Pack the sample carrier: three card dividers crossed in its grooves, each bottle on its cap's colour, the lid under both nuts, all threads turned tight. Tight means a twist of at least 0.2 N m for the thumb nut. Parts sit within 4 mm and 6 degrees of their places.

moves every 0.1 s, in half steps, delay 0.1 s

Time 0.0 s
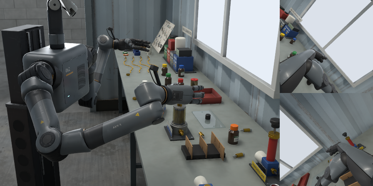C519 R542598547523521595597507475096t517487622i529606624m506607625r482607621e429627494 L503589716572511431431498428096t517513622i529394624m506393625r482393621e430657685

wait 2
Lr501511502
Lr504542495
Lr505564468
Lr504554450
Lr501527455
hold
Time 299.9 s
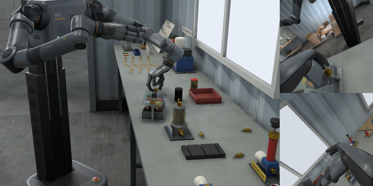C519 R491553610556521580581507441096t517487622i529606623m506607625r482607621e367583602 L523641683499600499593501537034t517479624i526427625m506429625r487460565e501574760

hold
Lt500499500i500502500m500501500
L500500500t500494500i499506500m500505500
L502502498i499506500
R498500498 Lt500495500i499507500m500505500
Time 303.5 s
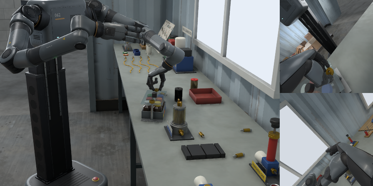C519 R491553609556521580581507441096t517487622i529606623m506607625r482607621e367583602 L524641683500600500599500484022t519475624i525433626m506440624r487458557e502573746

L502502500498414500500t498507499m500488500r500501505
L500500500498440500500t498504500m500490501r500501505
L500498500498470500500t498500500m500495501r500501506
L500500498500488500500m500498501r500501505
hold
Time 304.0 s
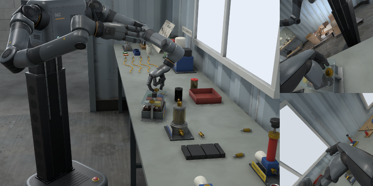C519 R491553609556521580581507441096t517487622i529606623m506607625r482607621e367583602 L524641683500600499593501537037t517481623i526427625m506428624r487460564e501574760

Lr500500502
hold
hold
hold
R500500500 L500500506t500496500i500505500m500505500
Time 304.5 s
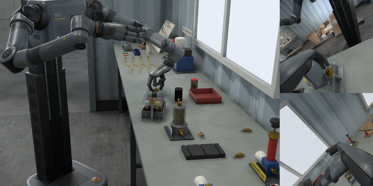C519 R491553609556521580581507441096t517487622i529606623m506607625r482607621e367583602 L524641683500600499593501538037t517480623i526427625m506427625r487460566e501574760

L501502512
L501502510m500505500
L500500504t500497501i500505500m500505500
Lt500497500i500505500m500505500
R500500500 Lt500496500m500505500
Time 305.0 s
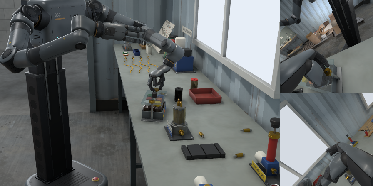C519 R491553609556521580581507441096t517487622i529606623m506607625r482607621e367583602 L524641685500600499593501538026t517476624i525433625m506434625r487460566e500574761

Lt500495500i500505500m500500499
Li500505500
Lt500497499i500502499m500504498
Lt501487496i500506498m500510497r500500498
Lt502481494i499509497m500513496r500500497
Li499509497m500511496
